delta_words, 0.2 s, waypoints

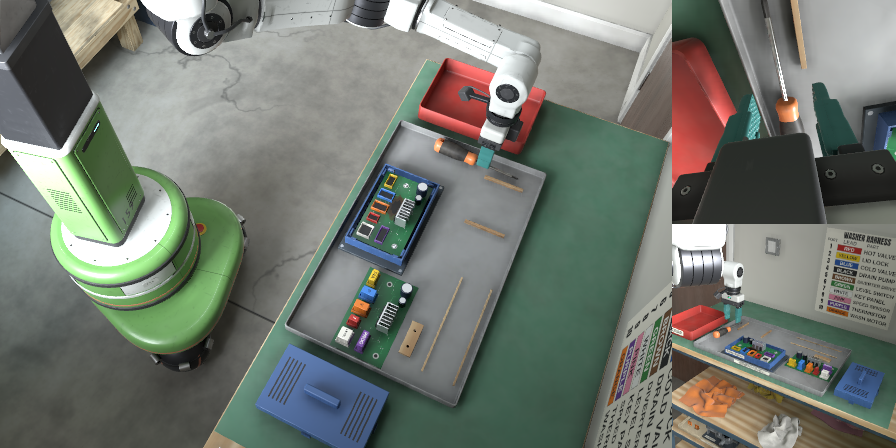R 333 1123 844, 0 100 0, -47 0 -88, 52. Base. Camera 1187, -1 86 51, 100 1 0

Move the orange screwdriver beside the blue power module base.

R right 2 down 10 away 2 tipaway 0 B500500500
